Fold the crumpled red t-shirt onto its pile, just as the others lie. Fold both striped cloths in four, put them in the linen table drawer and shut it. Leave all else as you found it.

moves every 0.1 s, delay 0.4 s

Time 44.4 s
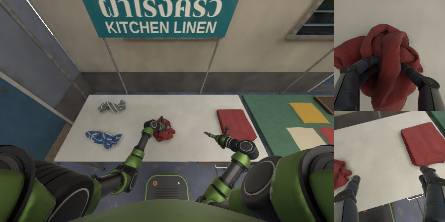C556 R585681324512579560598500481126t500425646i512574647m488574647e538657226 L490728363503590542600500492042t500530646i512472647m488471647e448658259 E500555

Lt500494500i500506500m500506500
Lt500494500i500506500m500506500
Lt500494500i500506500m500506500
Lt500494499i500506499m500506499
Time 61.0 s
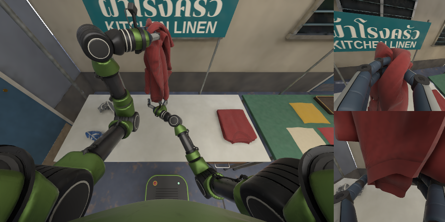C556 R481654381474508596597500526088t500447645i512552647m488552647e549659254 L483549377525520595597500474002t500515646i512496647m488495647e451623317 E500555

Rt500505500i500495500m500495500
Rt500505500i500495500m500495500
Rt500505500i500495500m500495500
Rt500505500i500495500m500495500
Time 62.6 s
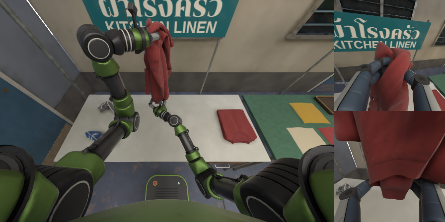C556 R481654381474508596597500526041t500471646i512530647m488529647e549659254 L483549377525520595597500474002t500515646i512496647m488495647e451623317 E500555

Rt500505500i500495500m500495500
Rt500505500i500495500m500495500
Rt500505500i500495500m500495500
Rt500505500i500495500m500495500
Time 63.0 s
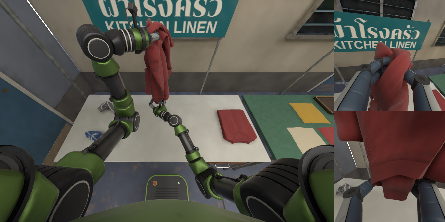C556 R481654381474508596597500526029t500477646i512524647m488524647e549659254 L483549377525520595597500474002t500515646i512496647m488495647e451623317 E500555

Rt500505500i500495500m500495500
Rt500505500i500495500m500495500
Rt500505500i500495500m500495500
Rt500505500i500495500m500495500
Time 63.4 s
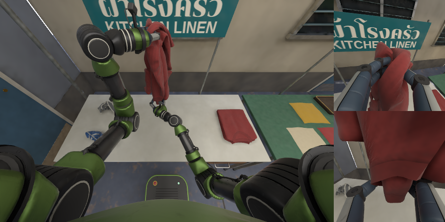C556 R481654381474508596597500526018t500483646i512518647m488518647e549659254 L483549377525520595597500474002t500515646i512496647m488495647e451623317 E500555

Rt500505500i500494500m500495500
Rt500505500i500494500m500494500
Rt500506500i500494500m500494500
Rt500502499i500493499m500493499
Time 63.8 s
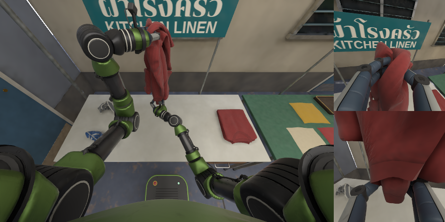C556 R481654381474508596597500526006t500489646i512512647m488512647e549659254 L483549377525520595597500474002t500515646i512496647m488495647e451623317 E500555

Ri500491498m500491498
Rt500510496i500492497m500492497
Rt500524489i500484492m500484492
Rt500534480i500476486m500476486
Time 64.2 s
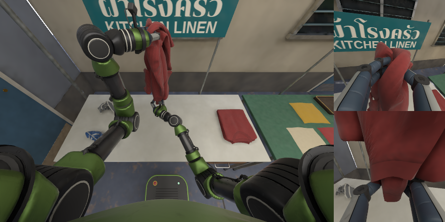C556 R481654381474508596597500526001t500491647i512509648m488509648e549659254 L483549377525520595597500474002t500515646i512496647m488495647e451623317 E500555

Rt500536475i500472483m500472483
hold
Rt500535476i500473484
hold
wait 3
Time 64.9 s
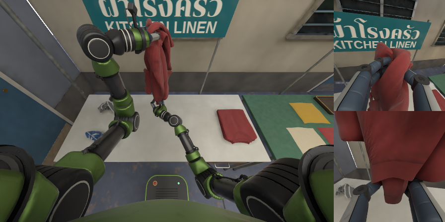C556 R481654381474508596597500526000t500492646i512506647m488508648e549659254 L483549377525520595597500474002t500515646i512496647m488495647e451623317 E500555

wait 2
R504495499 L498500499500500500500
R509490500499500500500 L496501500499500500500
R518482501 L492503502498499500500
R526474502498500500500 L488504503
R534466502498500499500 L483506505498498501500
R540459503497500499500 L480507507497498501500
R544455503497500499500 L478508508496498501500
R545454504497501499500 L477508508496498501500
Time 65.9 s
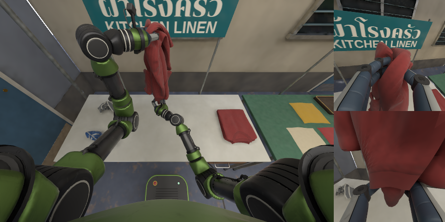C556 R484651382474509596597500526000t500492646i512506647m488508648e549659254 L481550378525522594597500475002t500515646i512496647m488495647e450623317 E500555

R545454504497501499500 L477508508496498501500
R545453504497501499500 L478509508496498501500
R543451504 L480510507496498501500
R540449503498501500500 L482513507496498501500
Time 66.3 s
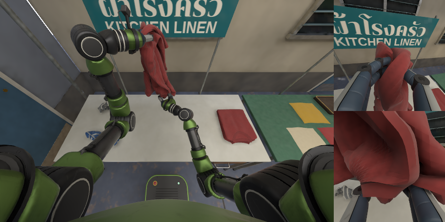C556 R496638383474512596596500527000t500492646i512506647m488508648e551659255 L475553381523525594597500477002t500515646i512496648m488495647e445623317 E500555

R534445503498501500500 L485515505495498501500
R529443503 L488518504495497501500
R525440503499502500500 L492520503494497501500
R522439503 L494522503494497501500
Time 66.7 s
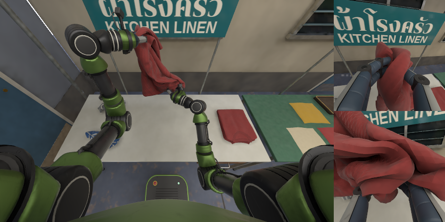C556 R510624385474515595597500526000t500492646i512506647m488508648e552658260 L468556384520530593598500479002t500515646i512496648m488495647e441623317 E500555

R520438502500502500500 L494523503493497501500
R520438502500502500500 L494523503493497501500
R519438502500503500500 L494523502494497501500
R520437502 L495524502494497501500
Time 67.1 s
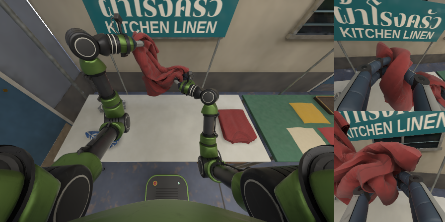C556 R519606386475517595597501525000t500492646i512506647m488508648e553655271 L464562385518535592598500481002t500515646i512496648m488495647e438625315 E500555

R519437502501502500500 L495524502494497501500
R519437502501502500500 L495523502493497501500
R519437502500502500500 L495523502493498501500
R519437502500502500500 L495523502493498501500
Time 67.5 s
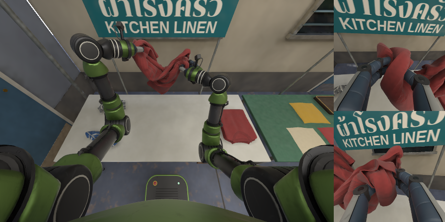C556 R525587387478517596597501523000t500492646i512506647m488508648e554649286 L462570387514542590599500484002t500515646i512496648m488495647e439628313 E500555

R520437502500502500500 L495523503494497501500
R519438502500502500500 L494523502494497501500
R518442501500502500500 L495521502494497501500
R516448501500502500500 L496519501495498501500
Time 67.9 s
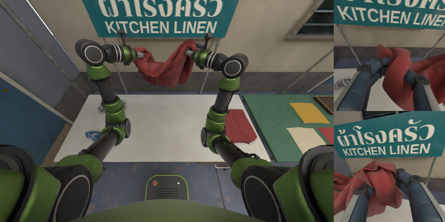C556 R531567388480517596598500521000t500492646i512506647m488508648e558638302 L460578388511549587599500487002t500515646i512496648m488495647e439630310 E500555

R512460500 L496515501496498501500
R509471500501501500500 L497511500
R505483499
R502490498
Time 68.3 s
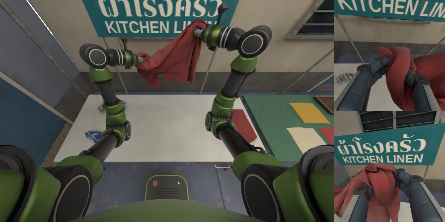C556 R537549390482518597598500519000t500492646i512506647m488508648e562624316 L459585389508555583600500490002t500515646i512495648m488495647e439633308 E500555

hold
hold
hold
hold
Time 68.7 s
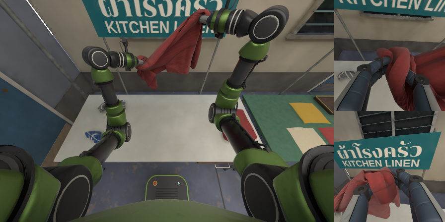C556 R540540390483517597598500518000t500492646i512506647m488508648e565615322 L458589390507557582600500492002t500515646i512495648m488495647e439634307 E500555

hold
hold
hold
hold
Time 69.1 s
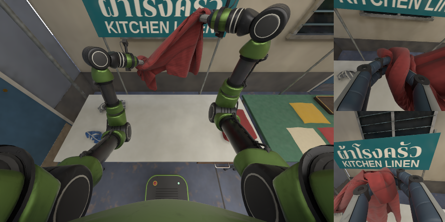C556 R540539390483517597598500518000t500492646i512506647m488508648e565614322 L458589390507557582600500492002t500515646i512495648m488495647e439634307 E500555

hold
hold
L499500499499500500500t500472485i500519489m500518491
Lt500503499i500487501m500486502
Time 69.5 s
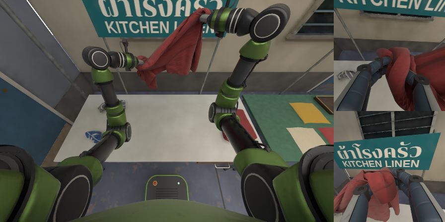C556 R540539390483517597598500518000t500492646i512506647m488508648e565614322 L458589390507557582600500492002t500515646i512495648m488495647e439634307 E500555

R501498498 L498500499t500539501i500455501m500453502
R501497498 L498501498498500501500t500547501i500448500m500445500
R500497498 L498501498498500501500t500545497i500459498m500457497
R500497498 L498501498497500501500t500521496i500476496m500478496
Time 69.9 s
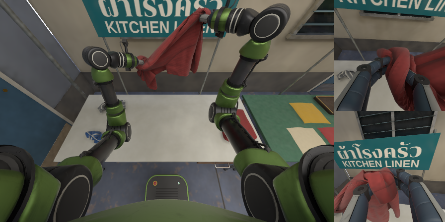C556 R540539390483517597598500518000t500492646i512506647m488508648e565614322 L458589390507557582600500492003t500514646i512494648m488495647e439634307 E500555

R500496498 L498501499497500500500t500507498i500489497
L497501499496500500500
R499496498 L497501499496500500500m500499500
L497501499
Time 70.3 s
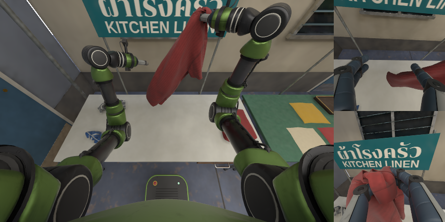C556 R540539390483517597598500518000t500493646i512506647m488508648e565614322 L457590390507559580600500492101t500562646i512444649m488442648e439634307 E500555

R499497498 L497501499497500500500
R499496499 L497501498497500500500
R499494499 L495502497497500500500
R497490499 L492504494498501500500
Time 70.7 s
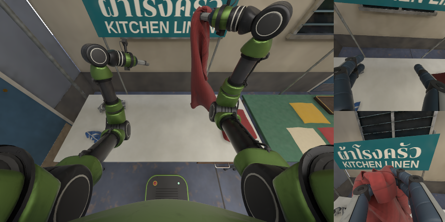C556 R540538390483517597598500518000t500493646i512506647m488508648e565613323 L456590390507562578600500492111t500565645i512437646m488437647e438632308 E500555

R493482500 L485507489500501500500
R488473501 L476510483503502500500
R483463503501500501500 L465514476506503499500
R479454504502500501500 L457518470509504499500
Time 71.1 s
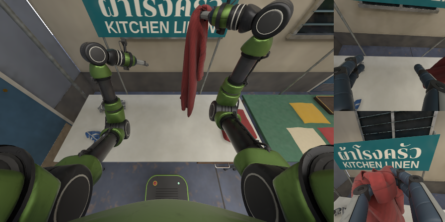C556 R540537390483517597598500518000t500493646i512506647m488508648e565612323 L455591389507565576600500492111t500565645i512437646m488437647e438632309 E500555

R476448505 L452520466511504499500
R474445505502500500500 L450521465511504499500
R476448505502500500500 L454519467511504499500
R480454505 L459517470509503499500
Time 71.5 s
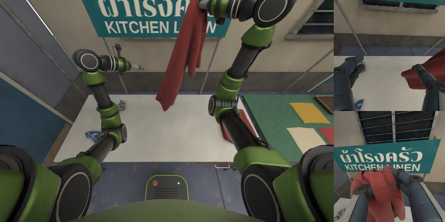C556 R536529391483517597598500518000t500493646i512506647m488508648e563606327 L448595384509562578599500489111t500565645i512437646m488437647e433635305 E500555

R485464503 L469513477508502499500
R490474502501501501500 L478509483505502499500
R495485500 L488505490
L495502494
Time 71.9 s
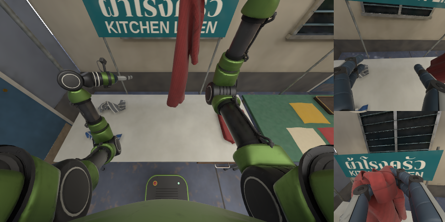C556 R529512394482515597598500518000t500493646i512506647m488508648e557591333 L433601375513552584599500485111t500565645i512437646m488437647e426644290 E500555

R501497499501500500500
hold
hold
hold
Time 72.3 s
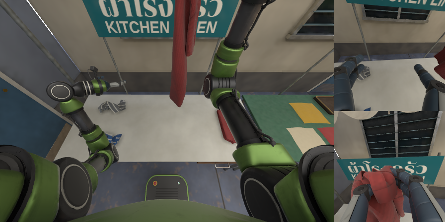C556 R525505395483514598599500517000t500493646i512506647m488508648e553582335 L426604370515547587598500483111t500565645i512437646m488437647e423648282 E500555

hold
hold
L501499499
R501499497
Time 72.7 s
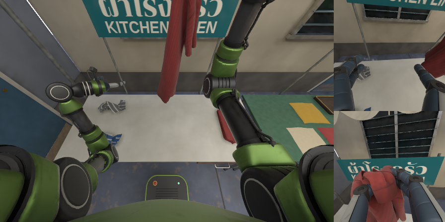C556 R525504395483514598598500517000t500493646i512506647m488508648e552582335 L425604370515547587598500483111t500565645i512437646m488437647e423649281 E500555

hold
hold
hold
hold
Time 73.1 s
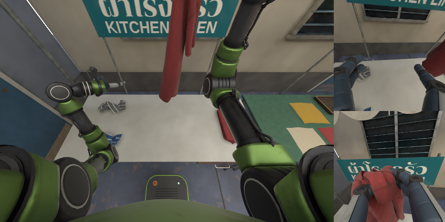C556 R525504395483514598598500517000t500493646i512506647m488508648e553582335 L425604370515547587598500483111t500565645i512437646m488437647e423649281 E500555

hold
hold
hold
hold
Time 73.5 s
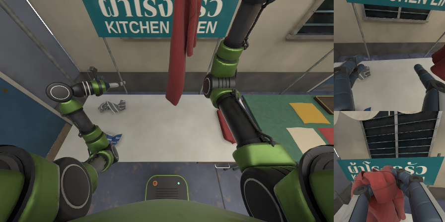C556 R525504395483514598598500517000t500493646i512506647m488508648e553582335 L425604370515547587598500483111t500565645i512437646m488437647e423649281 E500555

hold
hold
hold
hold
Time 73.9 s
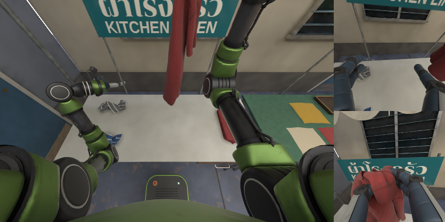C556 R525504395483514598598500517000t500493646i512506647m488508648e553582335 L425604370515547587598500483111t500565645i512437646m488437647e423649281 E500555

E499492
E497470
E493439
E491414
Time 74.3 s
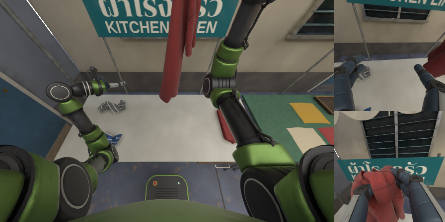C556 R525504395483514598598500517000t500493646i512506647m488508648e553582335 L425604370515547587598500483111t500565645i512437646m488437647e423649281 E500555

E490406
E491422
hold
hold
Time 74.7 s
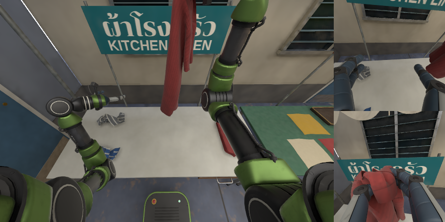C547 R523507394481514597598500519000t500493646i512506647m488508648e551585334 L423607367514547587599500484111t500565645i512437646m488437647e422652278 E499547

hold
hold
hold
hold
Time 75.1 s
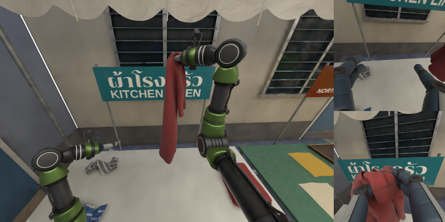C529 R517514392478514597597500522000t500493646i512506647m488508648e547592334 L418614362511547587599500488111t500565645i512437646m488437647e420658273 E497529

hold
hold
hold
hold
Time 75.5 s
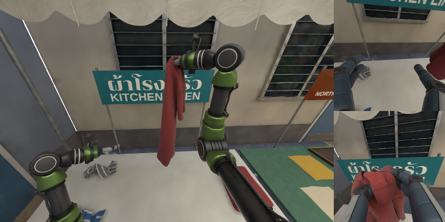C529 R517514392478514597597500522000t500493646i512506647m488508648e547592334 L418614362511547588599500488111t500565645i512437646m488437647e420659273 E497528

hold
hold
hold
hold
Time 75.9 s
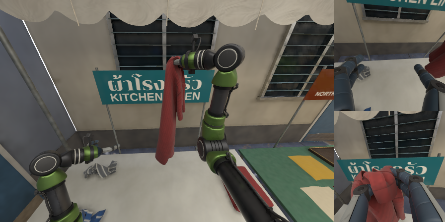C529 R517514392478514597597500522000t500493646i512506647m488508648e547592334 L418614362511547588599500488111t500565645i512437646m488437647e420659273 E497528

hold
hold
hold
hold
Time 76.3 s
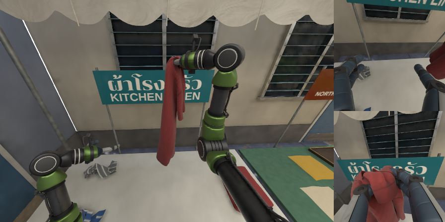C529 R517514392478514597597500522000t500493646i512506647m488508648e547592334 L418614362511547588599500488111t500565645i512437646m488437647e420659273 E497528

hold
hold
hold
hold
hold
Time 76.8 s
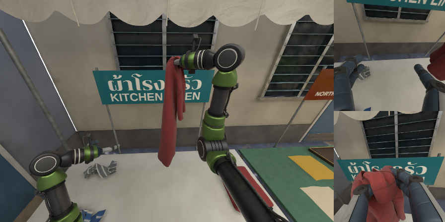C529 R517514392478514597597500522000t500493646i512506647m488508648e547592334 L418614362511547588599500488111t500565645i512437646m488437647e420659273 E497528

hold
hold
hold
R502501498 L501501499
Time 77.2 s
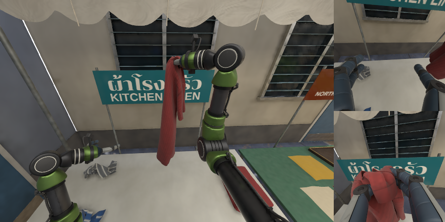C529 R517514392478514597597500522000t500493646i512506647m488508648e547592334 L418614362511547588599500488111t500565645i512437646m488437647e420659273 E497528

R502507498e501508500 L501507499e501508500
R502515498e501517500 L501515499e501516500
R501524499e500526500 L501524498e502524499
R501530499e500531499 L501530499e503528497
R501530499e500531499 L501530499e503529497
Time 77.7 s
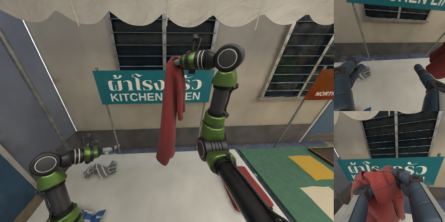C529 R517514392478514597597500522000t500493646i512506647m488508648e547592334 L418614362511547588599500488111t500565645i512437646m488437647e420659273 E497528

R501528498e500530499 L501529499e502528498
R501525497e500527500 L501525498e500527501
R501526497e500528500 L501526498e500528501
R501526498e500528500 L500526498e500528501
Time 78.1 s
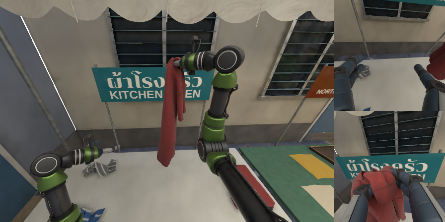C529 R517516392478514597597500522000t500493646i512506647m488508648e547592334 L418615362511547588599500488111t500565645i512437646m488437647e421658272 E497528

R501526498e500528500 L500526499e500527501
R501525499e500526500 L500525499e500526502
R501525498e500527500 L501525499e500527501
R501525498e500527500 L501525499e500527501
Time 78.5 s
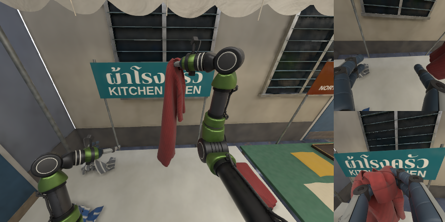C529 R517516392478514597597500522000t500493646i512506647m488508648e547592334 L418616362511547588599500488111t500565645i512437646m488437647e421658272 E497528

R501524498e500525500 L501524498e500526502
R501519498e500520501 L501519498e497524505
hold
hold
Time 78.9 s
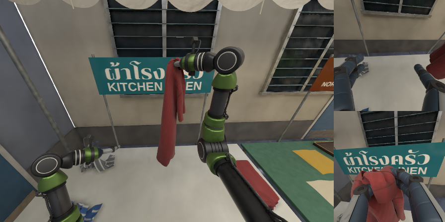C529 R517516392478514597597500522000t500493646i512506647m488508648e547592334 L418616362511547588599500488111t500565645i512437646m488437647e421658272 E497528

hold
hold
R501500498
hold
